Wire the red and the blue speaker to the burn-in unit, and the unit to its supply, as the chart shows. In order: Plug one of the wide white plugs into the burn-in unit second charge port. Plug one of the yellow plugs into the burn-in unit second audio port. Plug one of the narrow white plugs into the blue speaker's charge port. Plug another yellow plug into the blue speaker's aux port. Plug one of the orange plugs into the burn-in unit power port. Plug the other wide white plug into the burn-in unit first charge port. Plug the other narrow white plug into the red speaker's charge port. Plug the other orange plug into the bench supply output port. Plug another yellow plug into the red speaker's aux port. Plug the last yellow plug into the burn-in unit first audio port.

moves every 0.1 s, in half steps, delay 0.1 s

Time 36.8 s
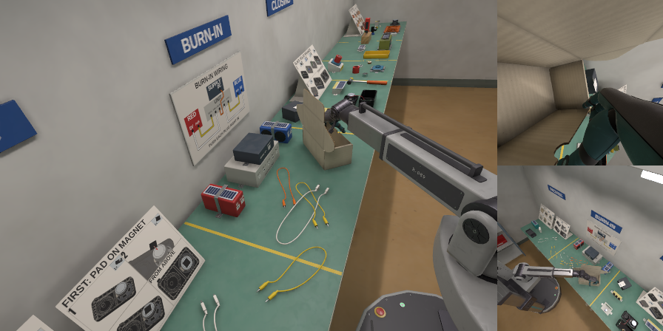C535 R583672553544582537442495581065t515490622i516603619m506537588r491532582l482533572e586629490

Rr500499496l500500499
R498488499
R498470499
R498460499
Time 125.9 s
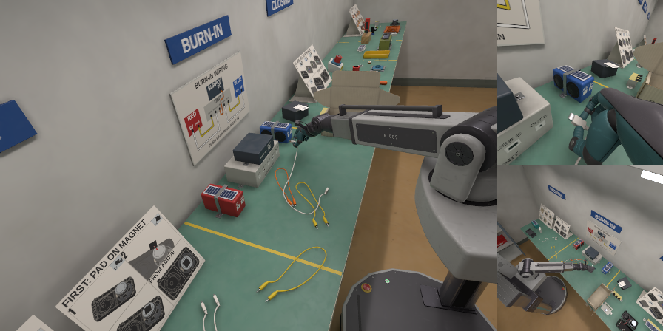C535 R531677533447585505509500600000t518535604i519560604m507533570r492529564l483531557e568628482

R493504478498506495500
R488506456496514488500
R484508431494524479500t501508496
R477512420493532470500t501510495i502489494
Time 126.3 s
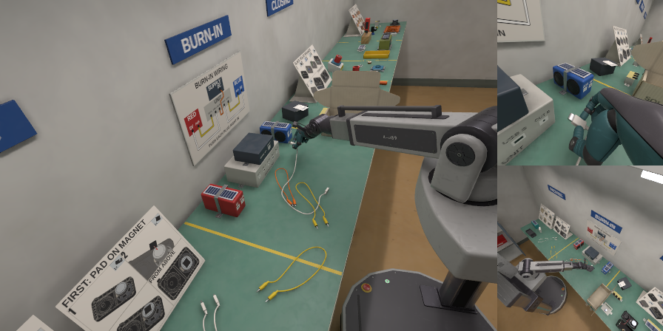C535 R530678527453588506516502599000t518535604i519560604m507533570r492529564l483531557e562627473

R465520429494534468500t501511493i503488492
R456530449495530473500t501513492i503486491
R458532475497518484500t502514491i502485490
R465526497498508493500t502516491i499484489
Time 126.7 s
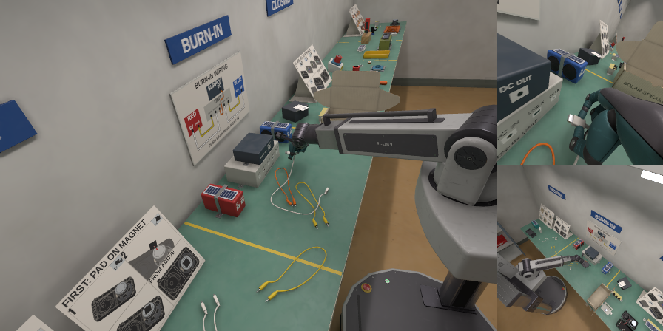C535 R524682515471595511537500593000t517535604i523559604m507533570r492529564l483531557e547628464

R480516504
R491506501t502511494i502488493l501500500
Rt502507496i501492495
hold
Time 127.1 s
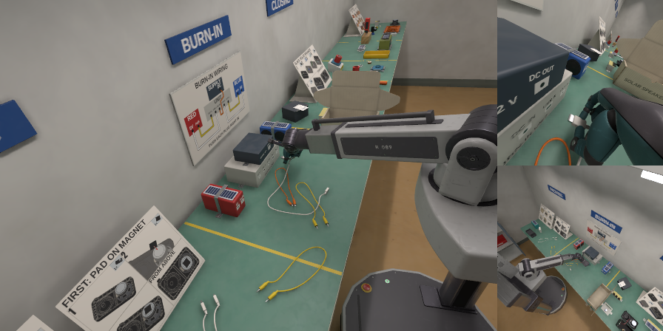C535 R520685514474596512540499592000t516535604i520560604m507533570r492529564l483531557e541631464

R499500502499500497500i499491495
R495502502497504497500
R490502505496508494500
R485502507493512489500
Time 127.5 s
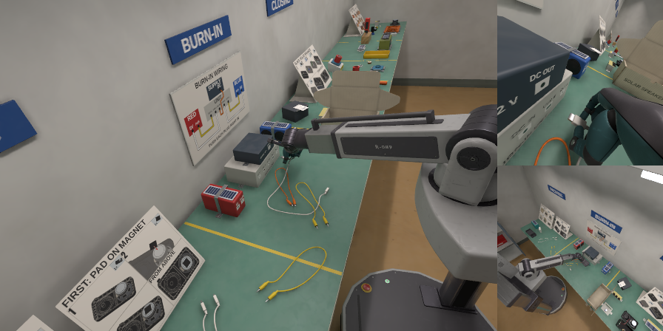C535 R519686514476597511542500591000t517535604i518560604m507533570r492529564l483531556e538630465

R480504508492516487500
R476506509489520483500t501508496l500500501
R475506511489522483500t501507496
R479504512490520486500t501508496
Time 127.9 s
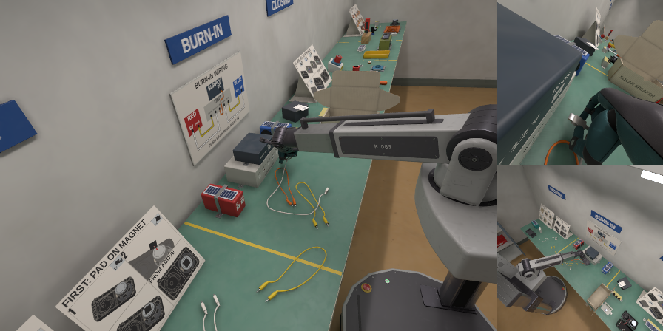C535 R516686516488599507553501585000t517535604i519560604m507533570r492529564l483531557e526630472

R482502509491514489500t501510495i502489494
R485502506494508492500t501509495i502490494l501500500
R488502504t501507496i502491495
R490502505
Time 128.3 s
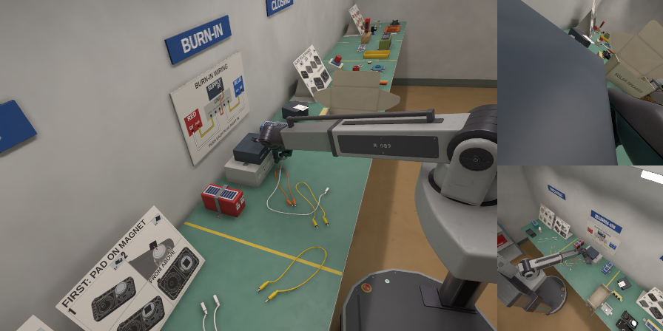C535 R513687518495600503561501579000t517535604i519560604m507533570r492529564l483531556e518630476

R492500506
R492500504
R493500502
R493500502
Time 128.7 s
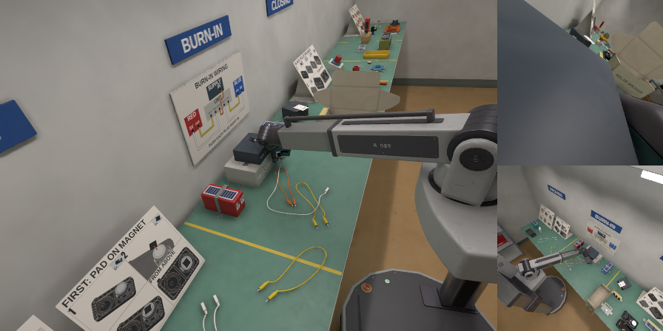C535 R511687518495600502561501579000t518535604i519560604m507533570r492529564l483531556e517630477

R492500504500502500500
Rt501508496i502490495
Rt502510495i502489494
Rt502511494i502487492
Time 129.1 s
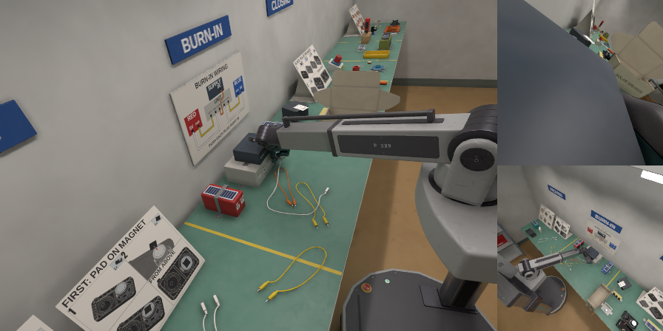C535 R510687519495600502562501578000t517535604i520560605m507533570r492529564l483531556e516630477

Rt503513493i502486491
Rt503517490i503482488l501500501
R492502504500502500500t504523485i505478483m500500501
R492502506501504503500t504523484i505478482
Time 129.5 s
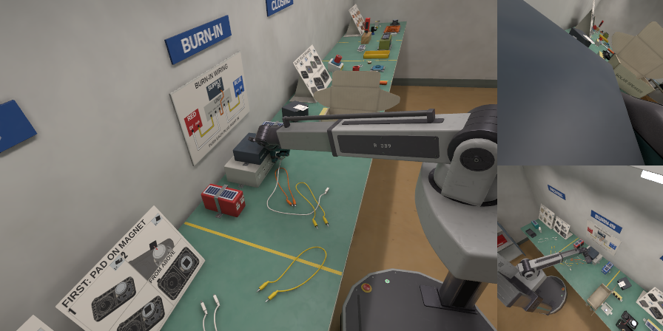C535 R510687519495600502562501578000t517535604i519559604m507533570r492529564l483531556e516630477

R490502505502504505500t505524484
R488502504506504508500m500500499
hold
hold
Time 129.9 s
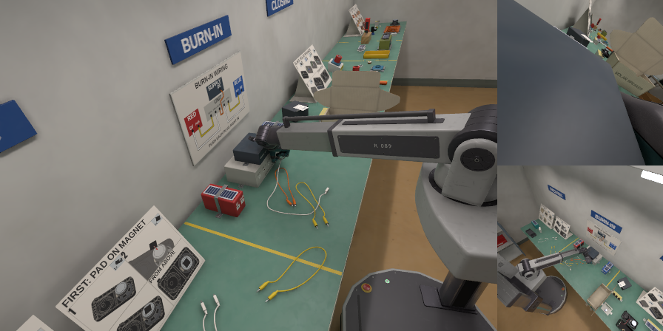C535 R509687519491599506565502576000t515536604i519559604m507533570r492529564l483531556e516631476

hold
R494500504504498506500
R494500504511498512500
R495502502514498515500
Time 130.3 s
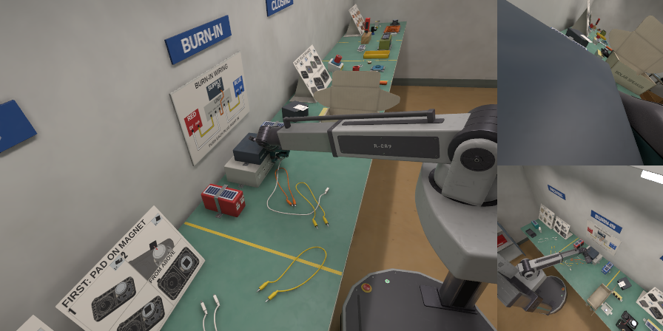C535 R509687519489599507565502576000t515536604i519559604m507532570r492529564l483531556e517631476

R495502502512500515500
R494500504507500511500
hold
Rt506523484i505477482
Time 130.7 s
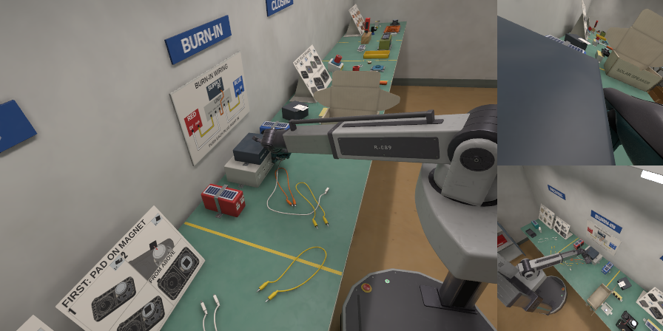C535 R509688519479597515564502577000t515536604i519559604m507532570r492529564l483531556e522632472

hold
hold
R493498502506498506500
R495500502511500512500
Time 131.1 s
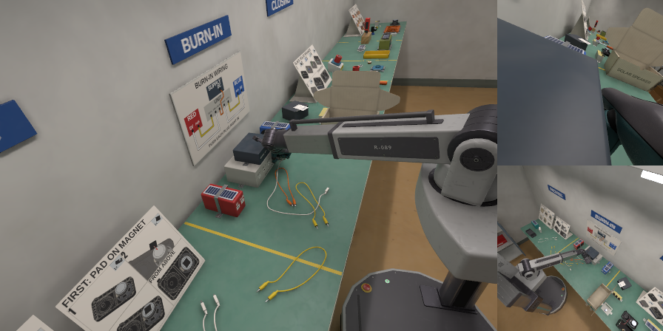C535 R509687519478596515564502577000t514536604i519559604m507532570r492529564l483531556e523633471

R495500502513500517500
R494500504513500517500
R495500502513500517500
R495498502514500515500
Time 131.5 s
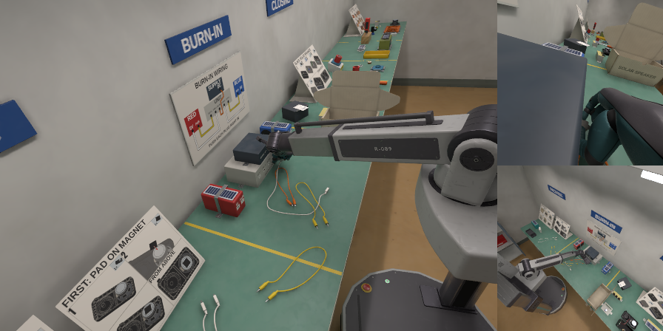C535 R509688520469592523564503577000t514536604i519559604m507532570r492529564l483531556e526634469

R493498502509500511500
R493498502
R493496502500498500500
hold
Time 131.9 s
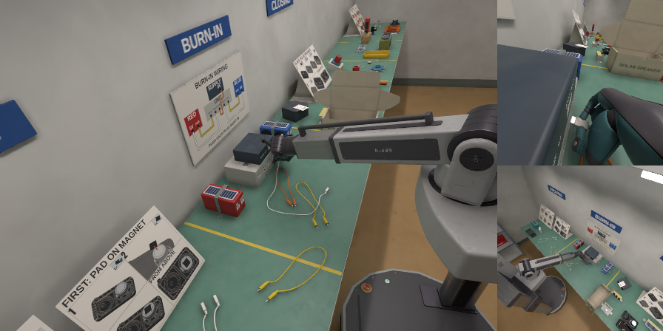C535 R509688520462588528564503577000t514536604i519559604m507532570r492529564l483531556e529636466

hold
hold
R495494502t506521485i505479483
R495490502t506520486i505479484
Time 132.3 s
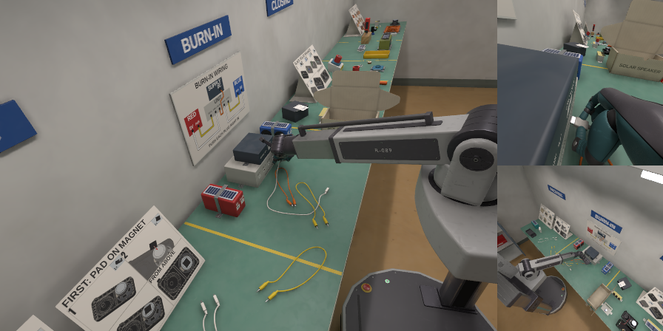C535 R509688520462588528564503577000t514536604i519559604m507532570r492529564l483531556e529636466

R493490502t506520487i504480485
R493490502t507519487
Rt507519487i504481486
hold
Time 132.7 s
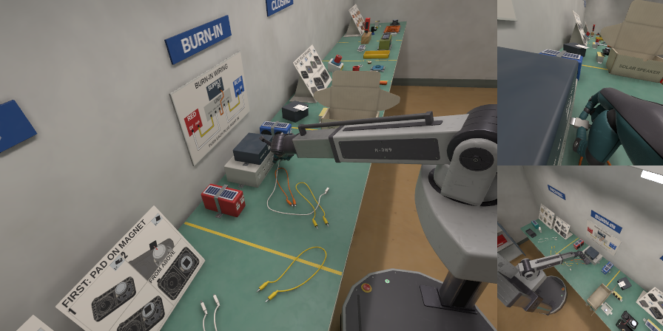C535 R509686520462588528564503577000t513536604i519559604m507532570r492529564l483531556e529635466

Rt507518488
hold
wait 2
R499498497
R506498496
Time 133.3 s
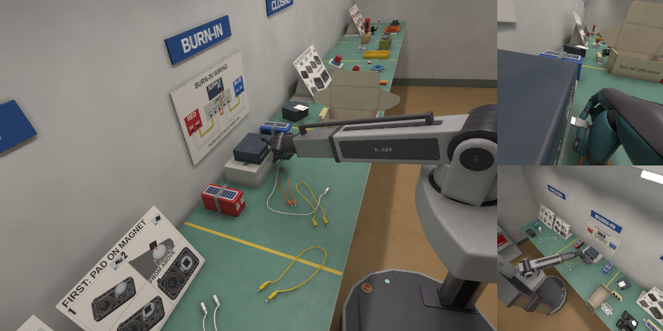C535 R509686520462588528564503577000t513536604i519559604m507532570r492529564l483531556e530635466

R516500491
R524500487t505514492i503485490
R530500485t504509495i502489494l500500499
R533500484t504508495i502490494
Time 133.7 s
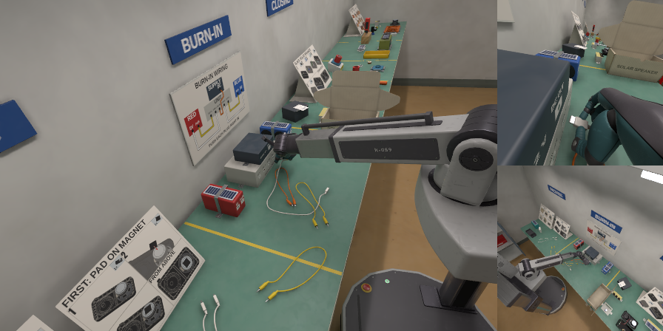C535 R513686518462588528563503577000t515535604i519560604m507532570r492529564l483531556e535634463

R531500483t503509495l501500500
R525500488l501500501
R515500494
hold
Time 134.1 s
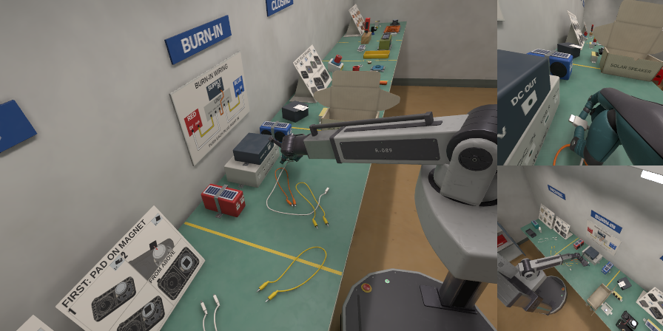C535 R519686515462588528563503577000t516535604i520560605m507532570r492529563l483531556e540634460

hold
hold
R497502497502496501500t502511493i501487492
R494502492502488501500t502512493
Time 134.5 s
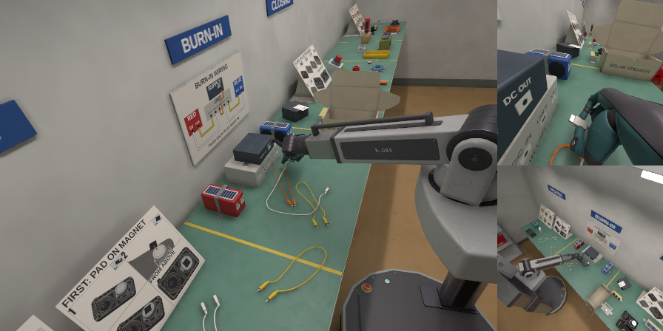C535 R519686514461588528563503578000t516535604i522560605m507532570r492529563l483531556e540634460

R494502487502480501500i499487492
R494504487501476503500i494490493
R491506484501470503500
R490506480501464503500
